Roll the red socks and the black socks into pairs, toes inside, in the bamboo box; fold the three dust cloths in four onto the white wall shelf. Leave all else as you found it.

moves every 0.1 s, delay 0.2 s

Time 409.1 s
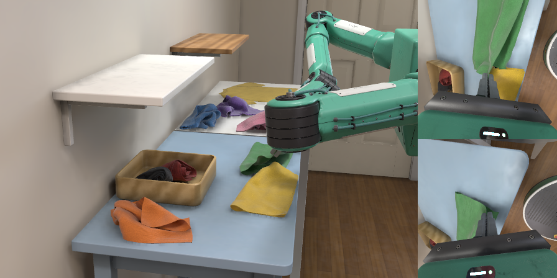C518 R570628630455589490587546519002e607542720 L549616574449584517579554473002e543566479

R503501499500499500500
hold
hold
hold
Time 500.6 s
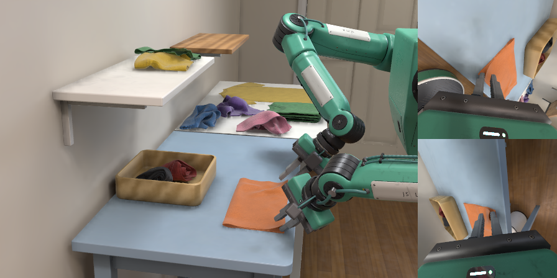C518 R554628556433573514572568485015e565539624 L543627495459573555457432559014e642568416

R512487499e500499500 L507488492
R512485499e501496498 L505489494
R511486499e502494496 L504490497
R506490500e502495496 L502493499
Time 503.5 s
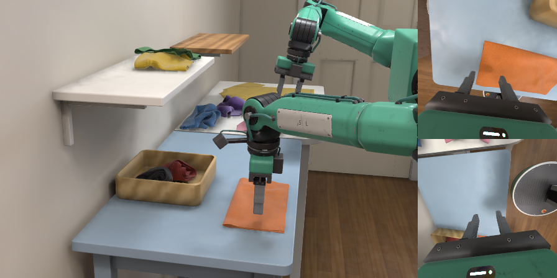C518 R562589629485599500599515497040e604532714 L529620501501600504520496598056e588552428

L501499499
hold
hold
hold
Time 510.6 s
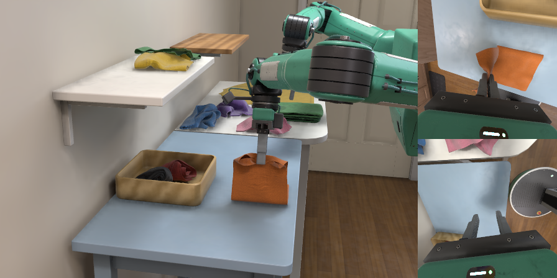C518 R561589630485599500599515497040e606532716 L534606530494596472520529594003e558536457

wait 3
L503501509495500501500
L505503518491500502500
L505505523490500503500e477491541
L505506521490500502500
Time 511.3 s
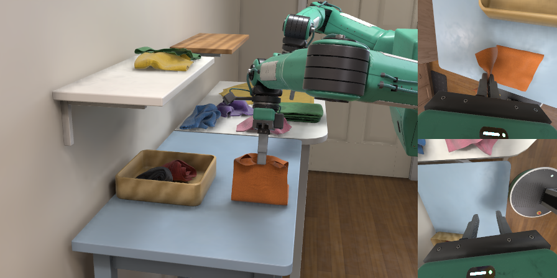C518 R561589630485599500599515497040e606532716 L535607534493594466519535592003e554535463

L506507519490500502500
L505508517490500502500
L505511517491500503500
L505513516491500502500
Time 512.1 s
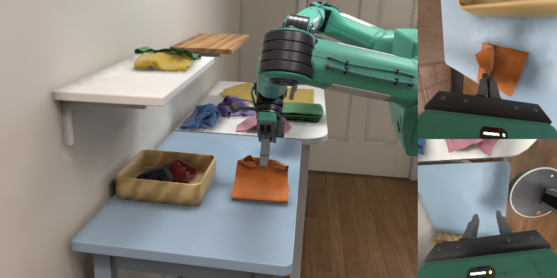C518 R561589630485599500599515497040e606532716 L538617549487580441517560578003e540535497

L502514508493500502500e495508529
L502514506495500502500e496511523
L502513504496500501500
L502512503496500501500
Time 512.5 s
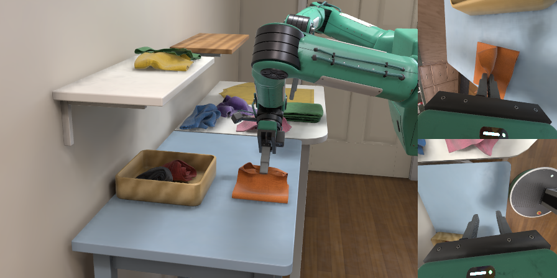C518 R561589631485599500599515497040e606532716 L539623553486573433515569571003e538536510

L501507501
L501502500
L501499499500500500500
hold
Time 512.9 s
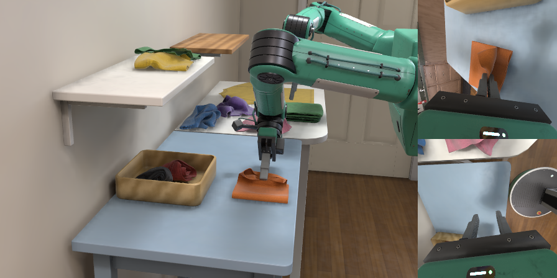C518 R561589631485599500599515497040e606532716 L539626554485570430514571568003e538538514

hold
hold
hold
L501499498
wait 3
L500500500500500500510
L500500500500500500506
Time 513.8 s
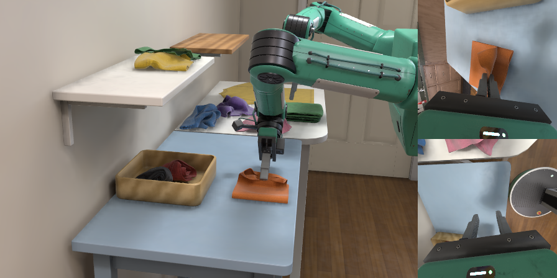C518 R561589631485599500599515497040e606532716 L539626554485570430514572568003e538538514

hold
L501499499
L501499499500500500507
hold
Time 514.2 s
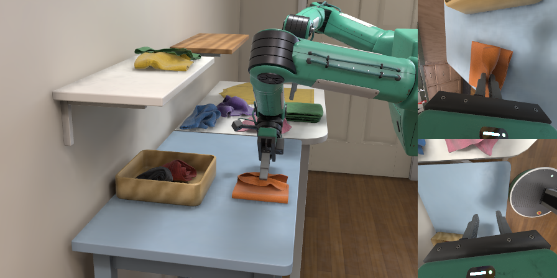C518 R561589631485599500599515497040e606532716 L539626554485570430514572568008e538539514

hold
hold
L501497501
L502493505
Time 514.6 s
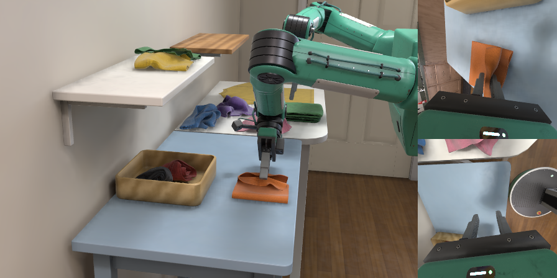C518 R561589631485599500599515497040e606532716 L539626554485570430514572568015e538539514

L503490508
L503489510500500500503
L503489510
L503488509e503489512
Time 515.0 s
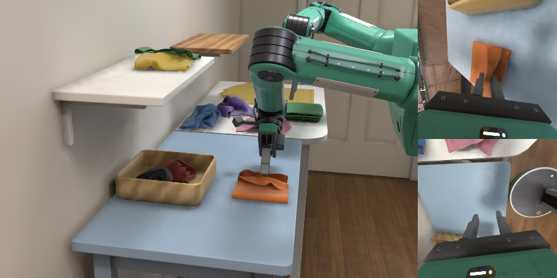C518 R561589631485599500599515497040e606532716 L540623557485570430514572568019e538537516

L503489508e504486513
L503489509e503490511
L502491507e501497506
hold
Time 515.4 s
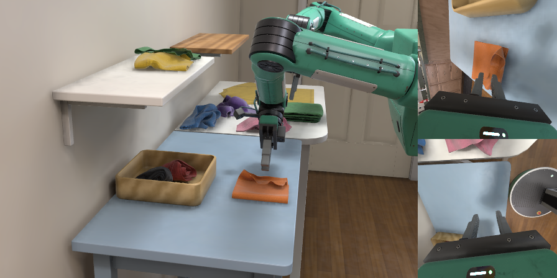C518 R562589631485599500599515497040e606532716 L541619561485570430515572568018e539532521

L501499500
hold
hold
hold
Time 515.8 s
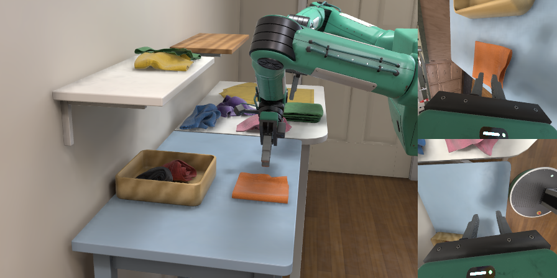C518 R561589631485599500599515497040e606532716 L541618562485570430515572568018e539532521

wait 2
L500496492506500499504
L498494485513500498506
L497493480516500497500
L497494480516500496503
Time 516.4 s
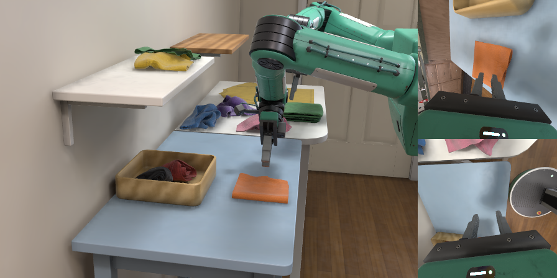C518 R561589631485599500599515497040e606532716 L541617561486574434515568572024e540531513

L497495482516500497500
L497497483515500497500
L497498484515500497500
L497499483515500496505
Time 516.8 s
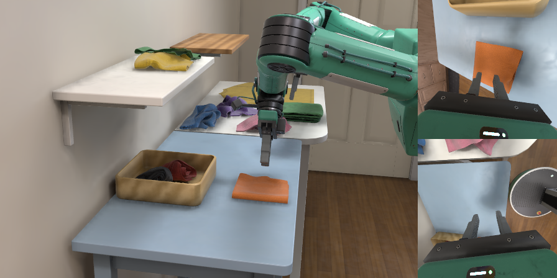C518 R561589631485599500599515497040e606532716 L539615552490589456518545587027e543530490

L497500483515500496500
L498501484515500497500
L498503484515500497500e520512458
L498504485514500497505e521512460
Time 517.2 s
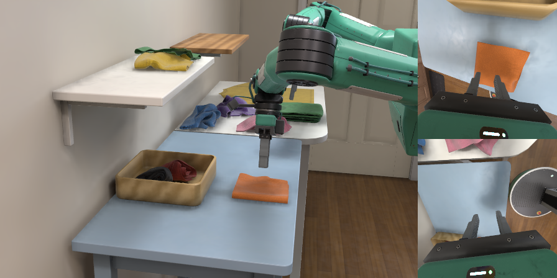C518 R561589630485599500599515497040e606532716 L538615546494596474520526594032e550534469

L497506485514500497500e522515462
L498507485514500497500
L498509484514499497500
L498509486513500497500
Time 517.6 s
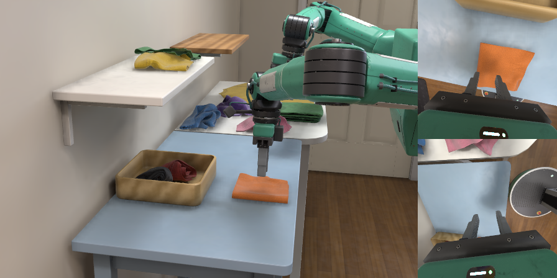C518 R561589630485599500599515497040e606532716 L536617539499600495521505598037e560540453

L499506491509500498500
L500501497504500500503
hold
hold
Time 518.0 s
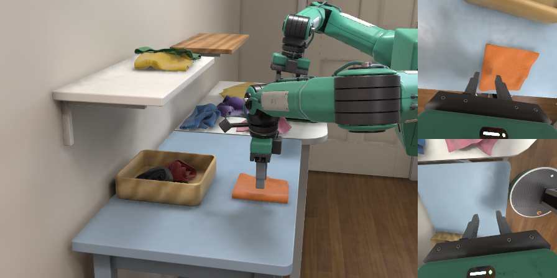C518 R561589630485599500599515497040e606532716 L535620534502599511520489597037e567545444

hold
hold
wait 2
L501500502
L501500502500500499500
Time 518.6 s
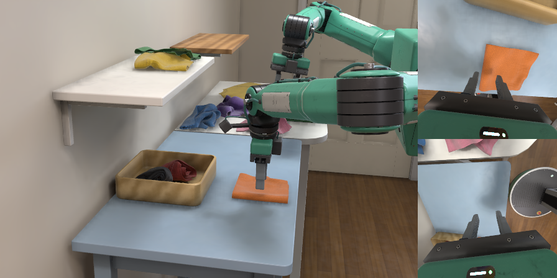C518 R561589630485599500599515497040e606532716 L535620534501599511521489597040e567545444

hold
R501499500
hold
L501500500
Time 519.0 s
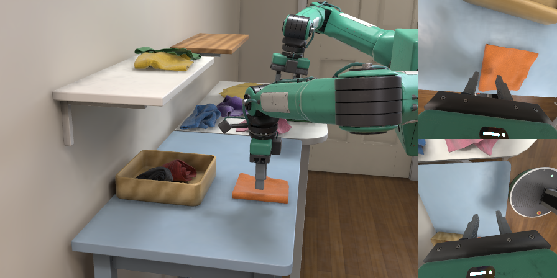C518 R561589630485599500599515497040e606532716 L535620535502599511520489597040e567545444

L501506500
L501513501
L501515501
L501513500
L501512500
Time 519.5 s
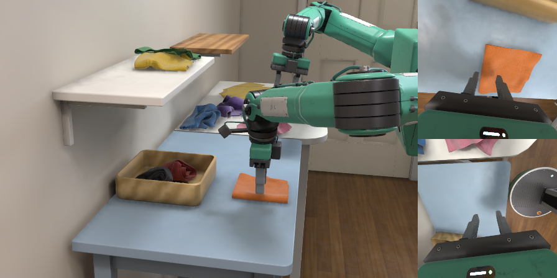C518 R561589630485599500599515497040e606532716 L535625535502599511520489597040e566547445

L501510500
L501509501e496499504
L501507501e496499505
L501503500e498500502
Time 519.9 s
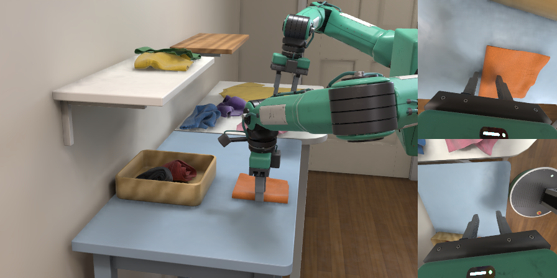C518 R561589630485599500599515497040e606532716 L535630535502599511521489597040e565549446

L501501500500500500494e499502501
L501501501
L502501503501500500490
L502501504502500500500
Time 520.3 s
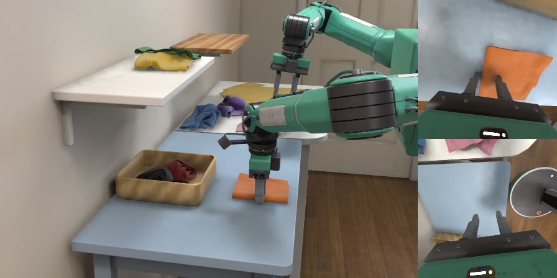C518 R561589630485599500599515497040e606533716 L535631535502599510520489597035e565548446

L502501504502500500494
L502501505502500499500
L502501505502500499493
L502501506
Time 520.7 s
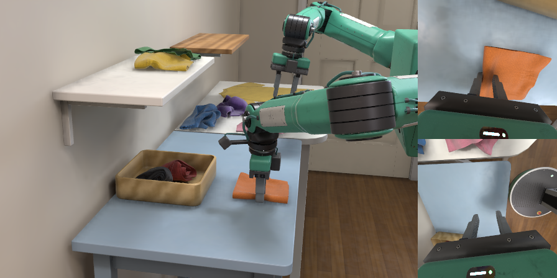C518 R561589630485599500599515497040e606533716 L536631536503599512520487597017e564549446

L502500505502500500494
L502500505502500500500
L502500504502500500495
L502500504502500500500
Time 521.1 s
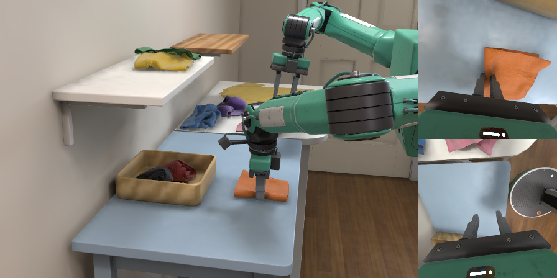C518 R561589630485599500599515497040e606533716 L536631538503599514520485597010e564549447

L502500503502500500495
L502500503502500499495
L502501503501500499495
L501501502500500500495
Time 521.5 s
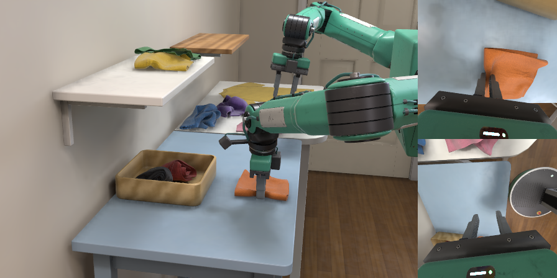C518 R561589630485599500599515497040e606533716 L536631540504598517520482596009e564550446

L501501502500500500495
hold
hold
hold
hold
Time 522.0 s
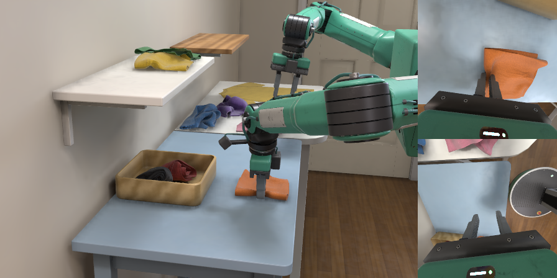C518 R561589630485599500599515497040e606533716 L536631540504599517520483596009e564550447

hold
L501495501505500499500
L501489502509500499500
L501484501511500498500
L502482502511501498500
L501481502511500498500
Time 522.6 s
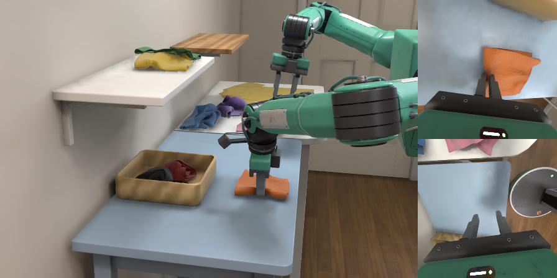C518 R561589630485599500599515497040e606533716 L536626540506596529519470594007e568551442

L501480502511500498500
L501478502511500498500
L502477503510499498500e511498491
L502476504509499498500
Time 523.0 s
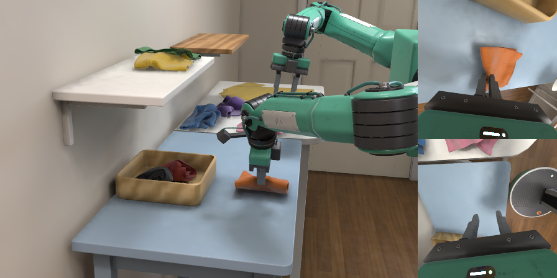C518 R561589630485599500599515497040e606533716 L536619541508590542519457588007e574552437

L502474504509499498500
L502473504509499498500
L502471504509499498500
L502470503510499498500
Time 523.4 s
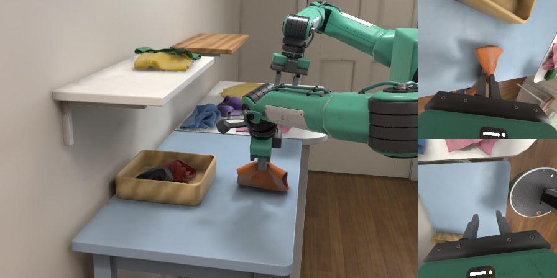C518 R561589630485599500599515497040e606532716 L537607543510583555516444581007e579551434

L501470502509498498500
L500470500506494499500
L500468498504490500500
L500467495503488500500
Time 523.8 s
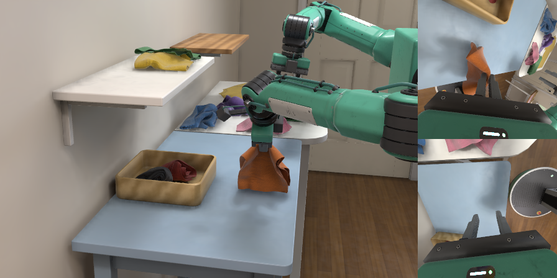C518 R561589630485599500599515497040e606532716 L537594543508576564509435575007e583551431

L498466492503487500500
L497465490502487500500
L497467490502488500500
L498478493
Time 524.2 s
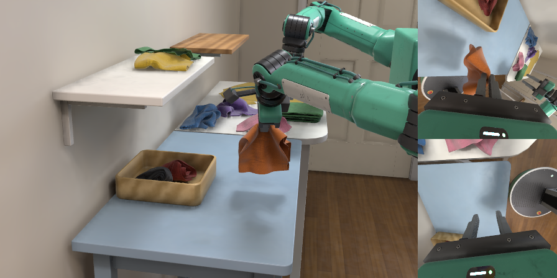C518 R561589630485599500599515497040e606532716 L536582540497574567497433574007e590550427

L500492498501498500500
hold
hold
hold
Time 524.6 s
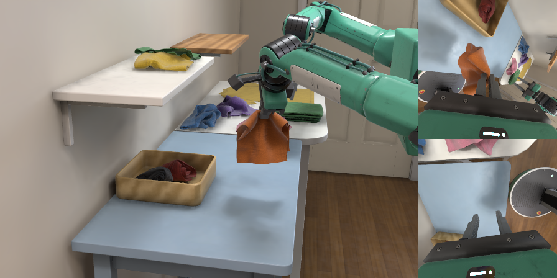C518 R561589630485599500599515497040e606532716 L535576538493573568492431572007e592550426

hold
hold
hold
hold
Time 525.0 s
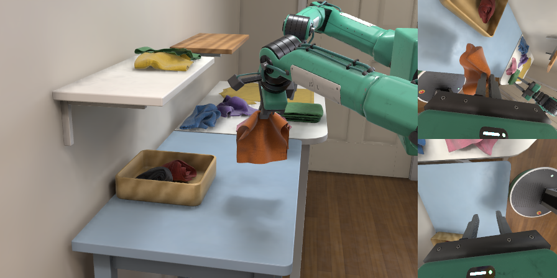C518 R561589630485599500599515497040e606532716 L535576538493573568492431572007e592550426

hold
hold
hold
hold
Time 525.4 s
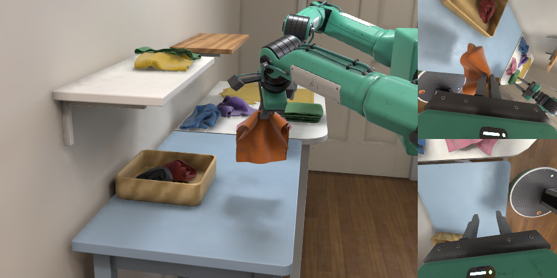C518 R561589630485599500599515497040e606532716 L535576538493573568492431572007e592550426

hold
hold
hold
hold
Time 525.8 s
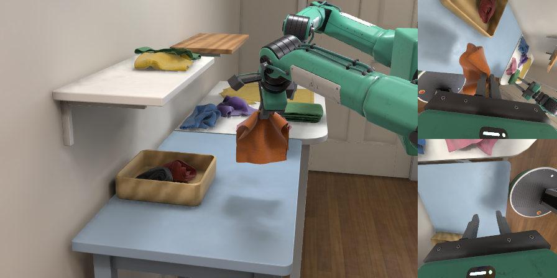C518 R561589630485599500599515497040e606532716 L535576538493573568492431572007e592550426

hold
hold
hold
hold
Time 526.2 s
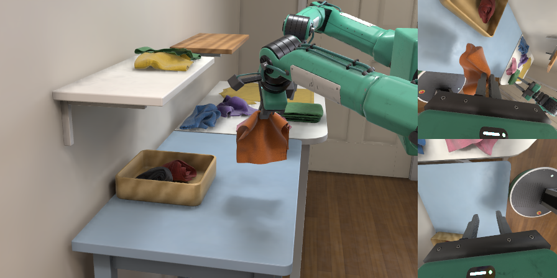C518 R561589630485599500599515497040e606532716 L535576538493573568492431572007e592550426

hold
L500482492500493500500
L498466483500486500500
L497458478500483500500
L496460480500484500500
